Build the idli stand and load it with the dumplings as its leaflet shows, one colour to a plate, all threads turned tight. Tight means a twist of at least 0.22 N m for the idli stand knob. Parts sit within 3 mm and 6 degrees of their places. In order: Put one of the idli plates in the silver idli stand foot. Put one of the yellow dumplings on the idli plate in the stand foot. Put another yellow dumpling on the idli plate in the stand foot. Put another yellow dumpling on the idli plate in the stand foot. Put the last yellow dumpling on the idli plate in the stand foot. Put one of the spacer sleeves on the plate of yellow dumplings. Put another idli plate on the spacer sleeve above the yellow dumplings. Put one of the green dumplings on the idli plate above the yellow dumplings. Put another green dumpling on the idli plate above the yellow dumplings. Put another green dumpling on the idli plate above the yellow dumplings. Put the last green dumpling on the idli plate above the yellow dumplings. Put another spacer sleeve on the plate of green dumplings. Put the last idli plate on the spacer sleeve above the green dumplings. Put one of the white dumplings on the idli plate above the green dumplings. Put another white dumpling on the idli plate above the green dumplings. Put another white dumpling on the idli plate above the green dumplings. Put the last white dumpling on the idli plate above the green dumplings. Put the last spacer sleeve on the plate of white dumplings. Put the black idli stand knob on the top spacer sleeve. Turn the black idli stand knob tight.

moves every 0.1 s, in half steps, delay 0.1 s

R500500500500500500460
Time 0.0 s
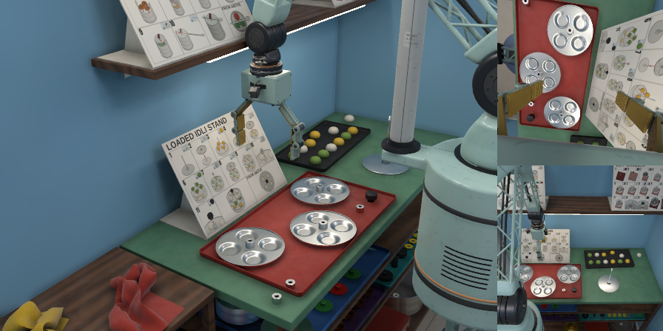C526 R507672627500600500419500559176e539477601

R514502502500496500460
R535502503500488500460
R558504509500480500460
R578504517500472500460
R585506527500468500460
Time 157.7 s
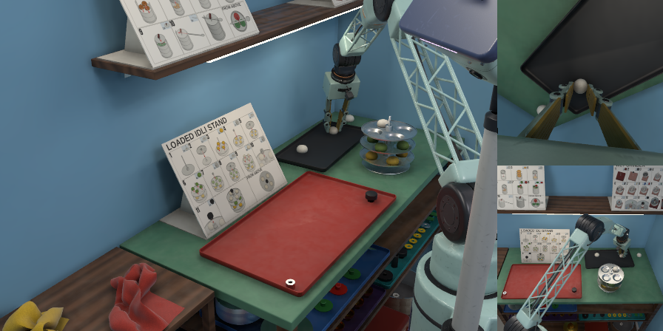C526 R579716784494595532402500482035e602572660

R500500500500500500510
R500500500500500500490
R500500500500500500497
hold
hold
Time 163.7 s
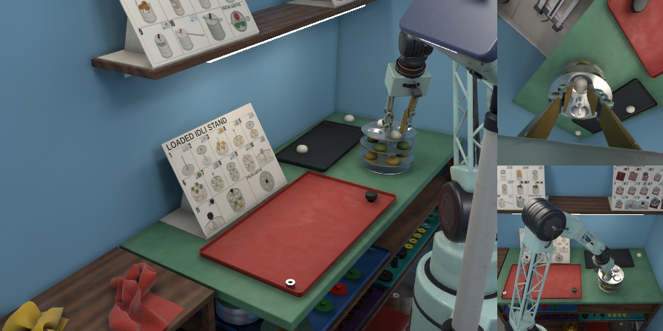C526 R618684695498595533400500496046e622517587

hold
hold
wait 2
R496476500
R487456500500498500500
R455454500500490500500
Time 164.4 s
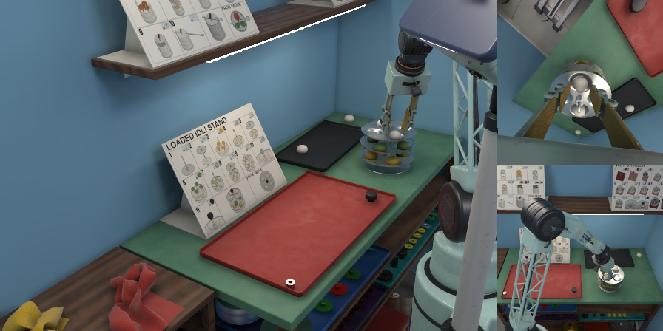C526 R617681695498594533400500496052e622517586

R420472505499482498500
R399492513499476498500
R396506521500474500500
R401524534499474503500
R404530544500474504500
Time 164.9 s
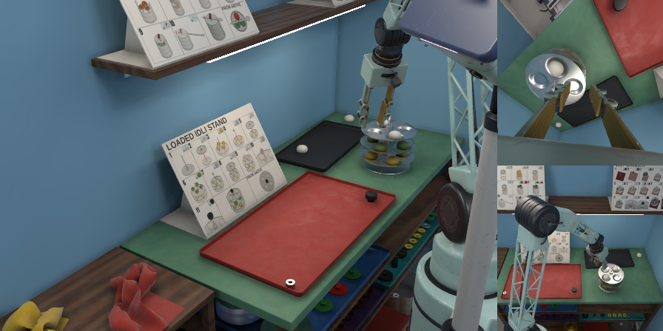C526 R595677698495595532402502478052e616517584

R413540555500474504500
R421542560500476504500
R423546565501476506500
R426546566503476505500
R427546568503476505500
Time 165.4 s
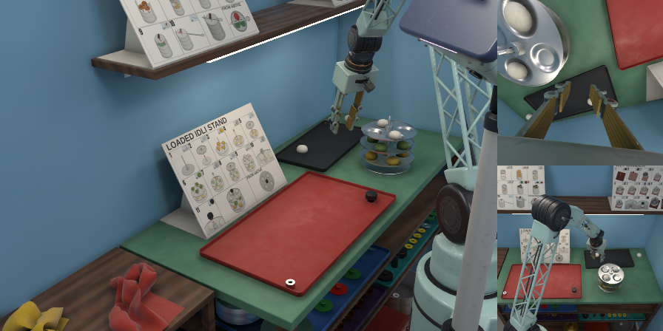C526 R574687713488595528409501457052e606525603

R424546567502476504500
R427548568504478503500
R426548566504478504500
R429546567504478504500
R433546563504478504500
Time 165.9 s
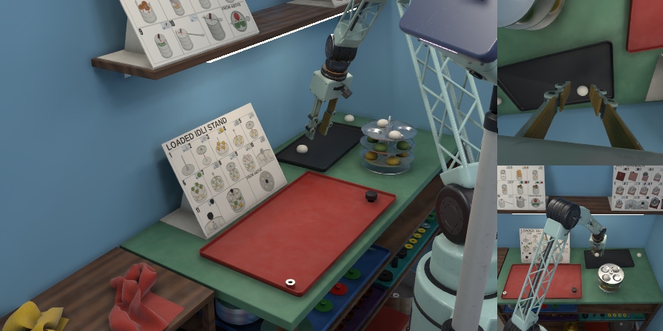C526 R554699731482595525420501440052e596539624

R445542550503482505500
R462536535504488504500
R480524519
R492512506504498503500
R500504500
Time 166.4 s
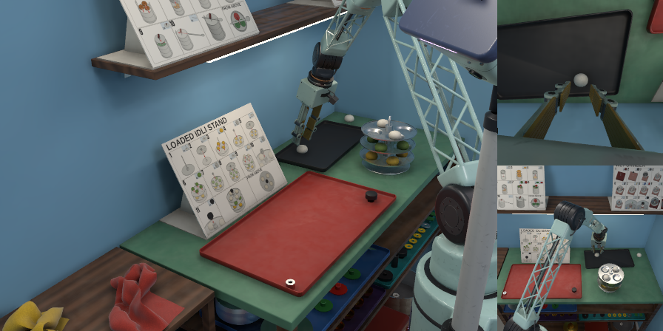C526 R543708740479595523428500431052e590550636

hold
hold
hold
R500514500
R500528500
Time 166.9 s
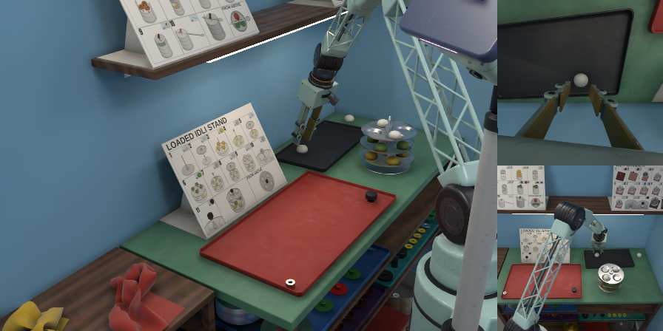C526 R543709740478595524428500431052e590550636

R500534500
R500530500
R500520500
R500512500
hold
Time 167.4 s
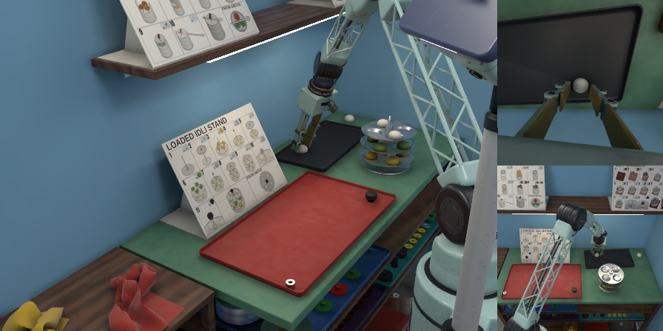C526 R543716740478595523428500431052e589554640

hold
R500500500500500500483
hold
hold
hold
hold
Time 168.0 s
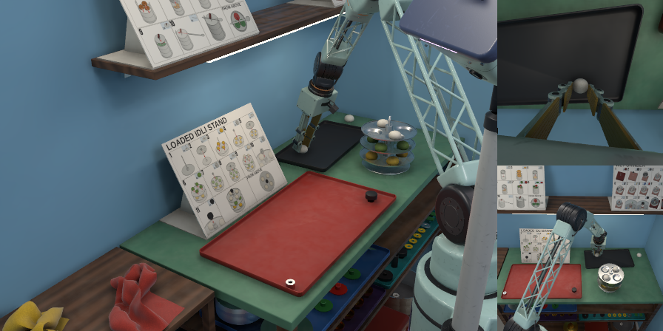C526 R543716740478595524428500431039e589554640

hold
hold
hold
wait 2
R507478496
R515454490500498500500
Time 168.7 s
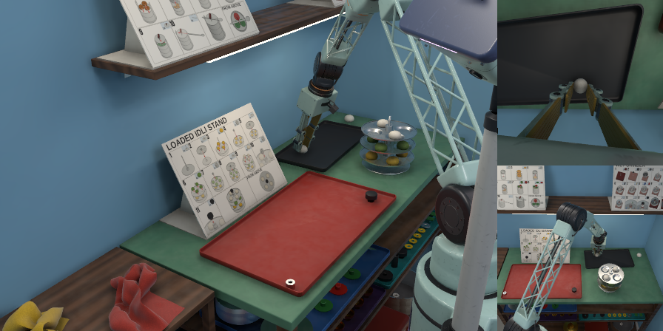C526 R544716740478595523428500431036e589554640

R539438476500492500500
R561440465500486500500
R577440457498484501500
R582442454498484501500
R584446453497482499500
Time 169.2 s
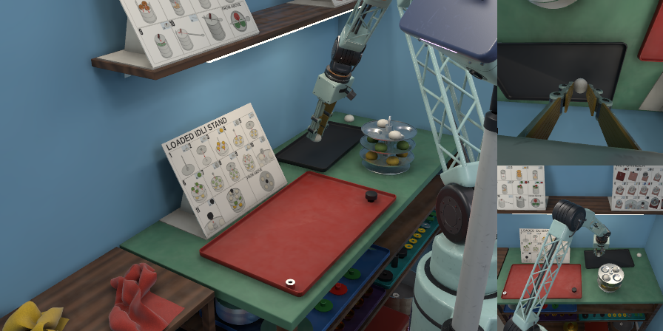C526 R557700732475594522435501424036e598543630

R585446451497482499500
R583446451496482497500
R583448451496482497500
R584448453495484498500
R585450451495484498500
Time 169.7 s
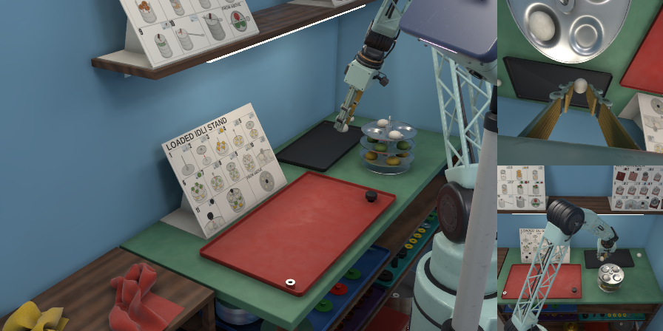C526 R580686719472594519447501415036e613531615

R585454451496482497500
R583462451496482497500
R570484460496486497500
R548506471496490497500
R524516486496494497500
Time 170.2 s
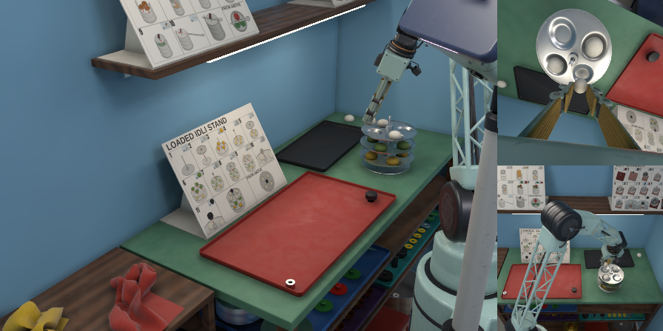C526 R600677708469594515460501409036e624524603

R510510493
R502504499
hold
hold
R500518500
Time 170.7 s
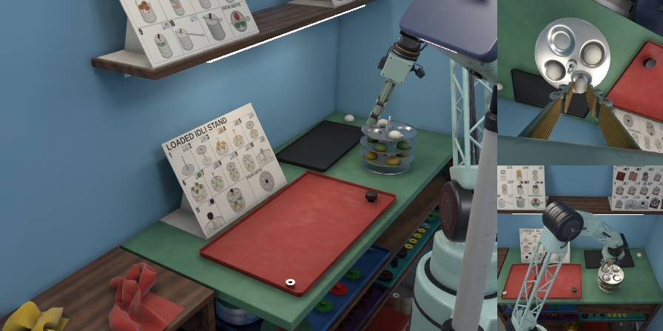C526 R602679707470595513461500408036e626524604

R502534499
R500532500
R502512499500500500500
hold
R500500500
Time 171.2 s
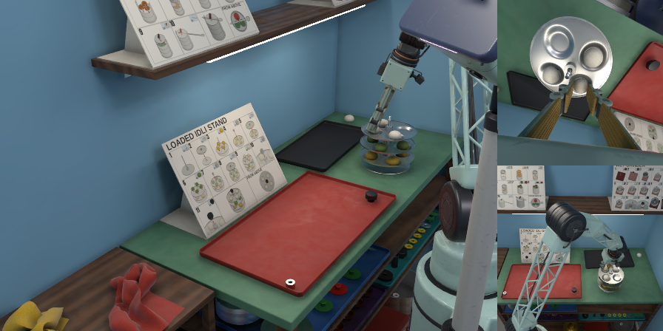C526 R602684706470595513461500408036e626526607

hold
hold
R500500500500500500516
hold
hold
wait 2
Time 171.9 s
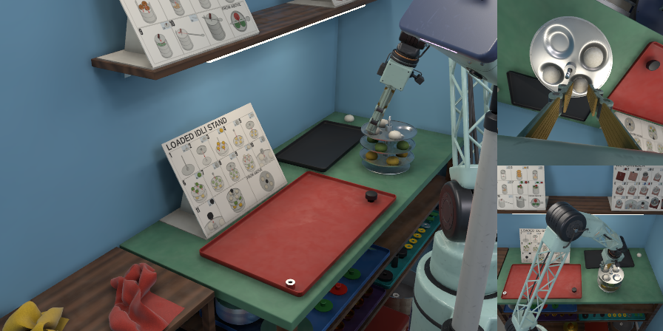C526 R602684706470595513461500408045e626526607

hold
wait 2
R494482505500502500500
R483468515500506500500
R470476542499516498500
R464502572498524496500
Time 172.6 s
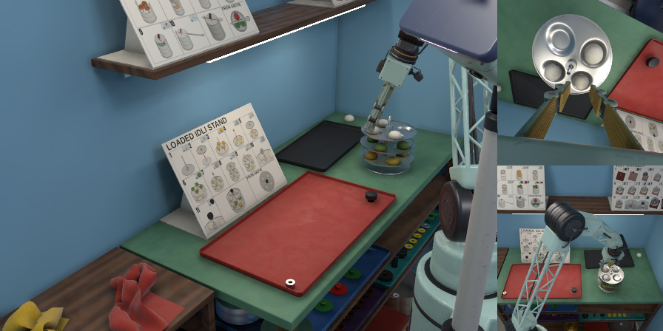C526 R600681708470595513459500409052e625525606

R473522594498528496500
R490524601499530498500
R502526606501530497500
R507528606501528497500
R506528605502528499500
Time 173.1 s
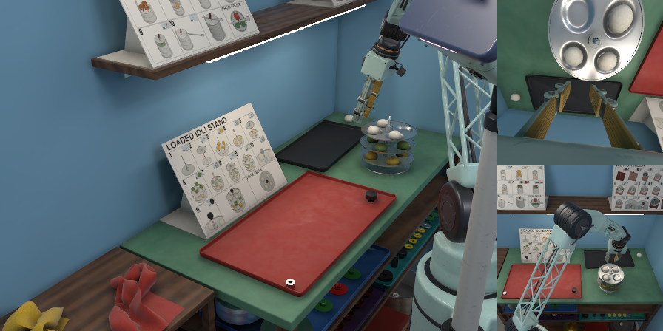C526 R596684731477596516438499421052e620534621

R506530605504528498500
R507528606504528498500
R507528606503528496500
R508528606503528496500
R506530605504528498500
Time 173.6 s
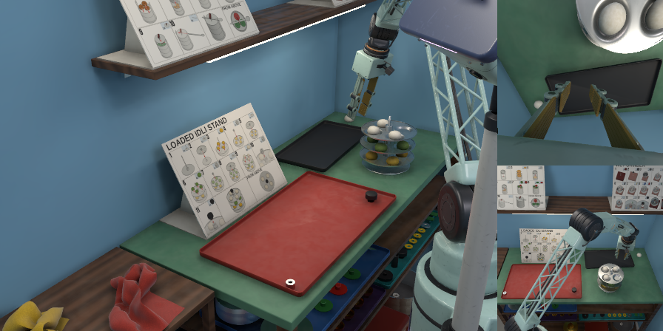C526 R598691759484597518421498439052e618550641

R506530605504530498500
R506530605504530498500
R507528606503528496500
R509530607503528496500
R507530604504528498500
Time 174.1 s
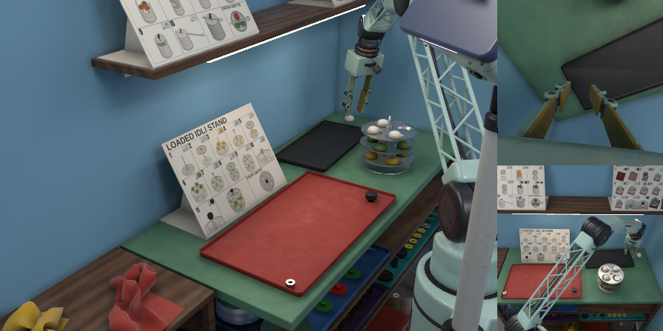C526 R599698786491598519408499461052e615571661

R507530599504526498500
R507528593504524498500
R506528584504522498500
R506524573504518500500
R505526563504516500500
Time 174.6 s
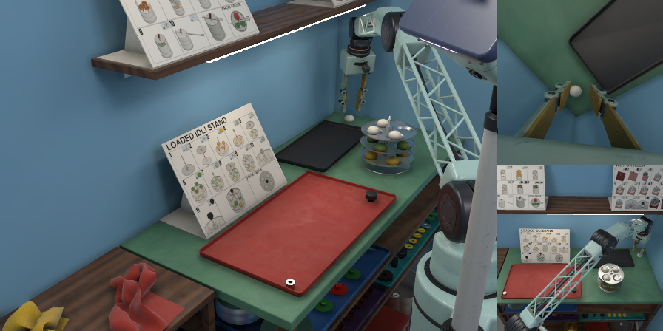C526 R601704810497598517401500483052e613602679

R505528549504512500500
R501522529
R501512511
hold
hold
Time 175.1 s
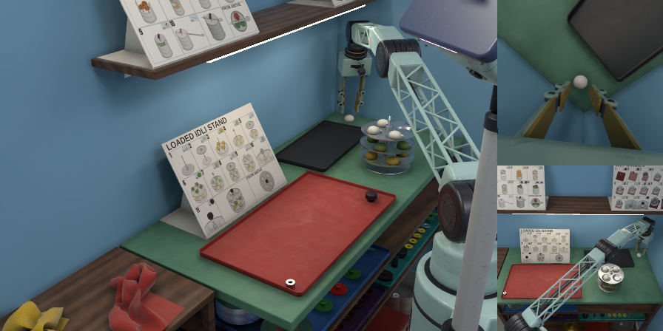C526 R601710820498598518400500492052e612622687

R500514504
R501526506500502500500
R501536506
R501530502500500500500
R500520500
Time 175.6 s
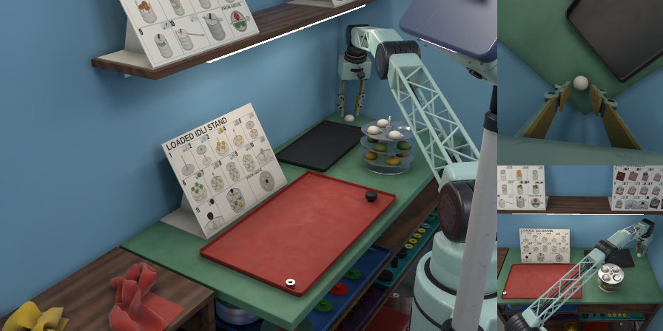C526 R601714821498598519400500492052e612624688

R500512500
hold
hold
R500500500500500500483
hold
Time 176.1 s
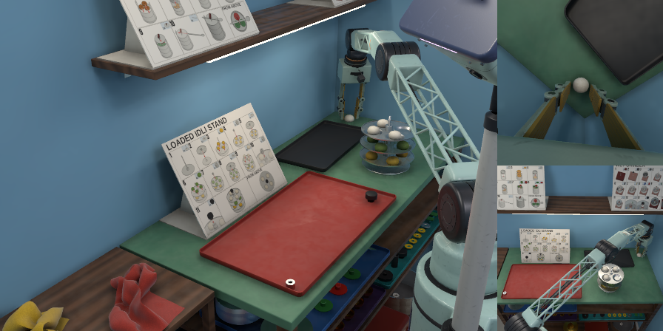C526 R601717821498598519400500492052e612624688

R500502500
hold
hold
hold
hold
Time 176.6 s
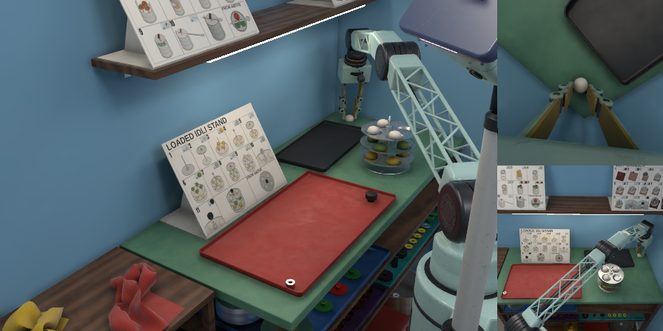C526 R601717821498598519400500492037e612625688

hold
R504478494
R507458483500504500500
R513450464500508500500
R519462448500512500500
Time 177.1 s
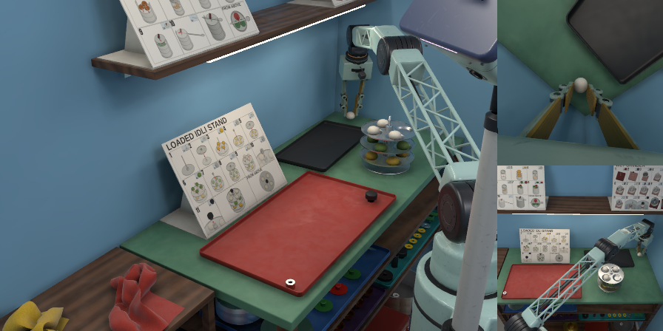C526 R602712819499598519400500494036e612619686

R523468435500514500500
R528464423499516498500
R533466414497518499500
R534466407496520500500
R536464402496522500500
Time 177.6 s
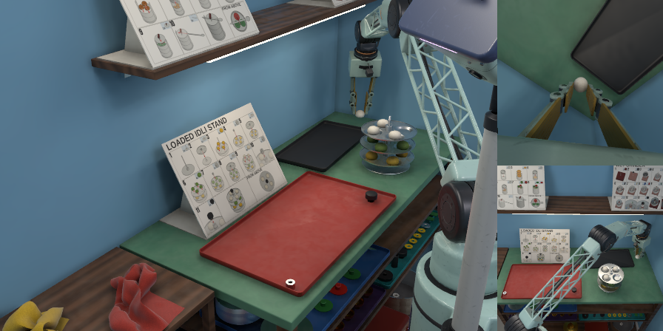C526 R610704800501598521400500509036e615587672

R534464402496522500500
R536464402495522498500
R536466403493522499500
R536466402493522499500
R538464402493520499500
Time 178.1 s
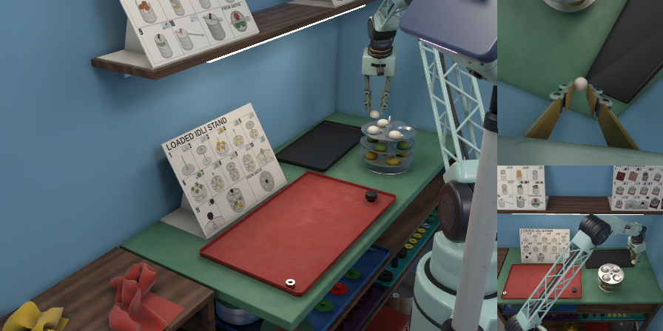C526 R619695773505598521404499529036e619561652

R535466404495520498500
R536468403493522499500
R534466402493522499500
R536466403493522499500
R536466403495522498500
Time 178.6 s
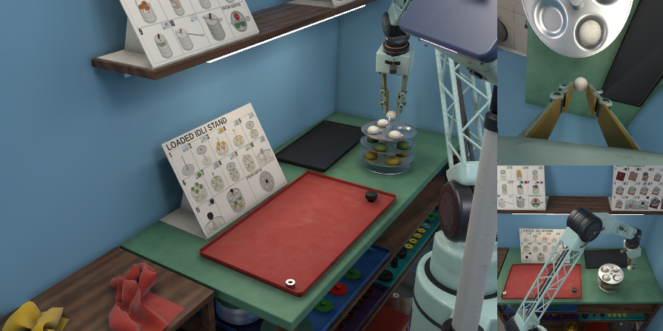C526 R629686747508598519411498546036e623542632

R534466402495522498500
R526468400493522499500
R507472402493518499500
R489482407493512499500
R476494425495508498500
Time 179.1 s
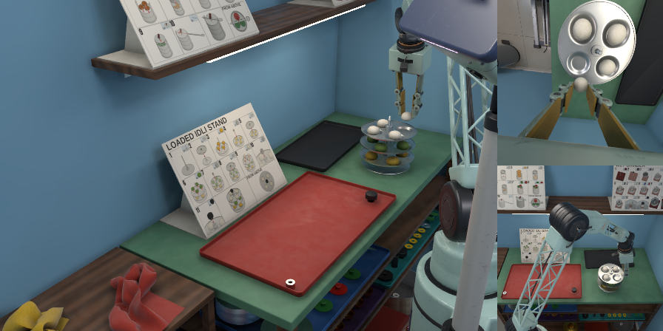C526 R635678721511598517421498561036e625528611

R470508450
R478514479
R491510496
hold
R499502503496500502500
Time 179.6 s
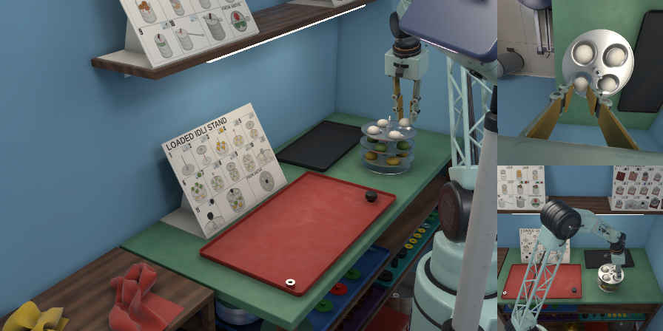C526 R630679711513598516423500563036e622524604

hold
hold
R501516502
R504532504
R504530504
